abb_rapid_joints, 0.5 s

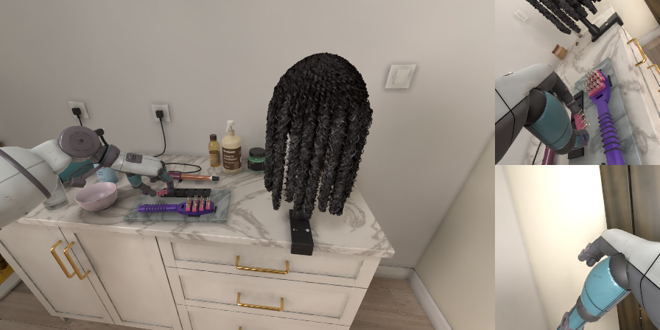R joints 11 82 91 137 54 -109 91, 437 -559 554, 80 -12 -58, 17 -89 42, 119, tips 21 -14 152, 30 130 154, 6 130 155. L joints 87 63 -43 95 102 -60 -57, 798 348 82, 33 -9 -94, -30 94 -19, 18, tips 22 -31 153, 23 -85 155, 9 -55 79. Torso joints 306. Base. Head 6 29. Camera 262 9 482, 87 9 -48, 10 -100 0
T_ROB_R: MoveAbsJ [11.1,82.3,90.5,137.0,54.3,-108.8,91.2], vmax, fine, tool0;
T_ROB_R: g_MoveTo 119.0;
T_ROB_R: Set_thumb [21.3,-13.5,151.9];
T_ROB_R: Set_index [29.9,129.6,153.6];
T_ROB_R: Set_middle [5.7,130.2,154.5];
T_ROB_L: MoveAbsJ [87.0,62.9,-43.3,95.4,102.0,-59.8,-57.2], vmax, fine, tool0;
T_ROB_L: g_MoveTo 18.4;
T_ROB_L: Set_thumb [21.8,-31.5,152.7];
T_ROB_L: Set_index [22.7,-85.5,154.6];
T_ROB_L: Set_middle [8.9,-55.1,79.1];
Set_torso [305.6];
Set_base [0.0,0.0,0.0];
Set_head [5.6,28.5];

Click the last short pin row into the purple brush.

T_ROB_L: MoveAbsJ [83.8,63.9,-41.8,95.2,105.7,-53.9,-39.7], vmax, fine, tool0;
T_ROB_L: g_MoveTo 3.4;
T_ROB_L: Set_thumb [22.8,-40.5,150.7];
T_ROB_L: Set_index [23.5,-76.5,152.6];
T_ROB_L: Set_middle [8.9,-56.1,79.1];
Set_base [0.0,-0.2,0.0];
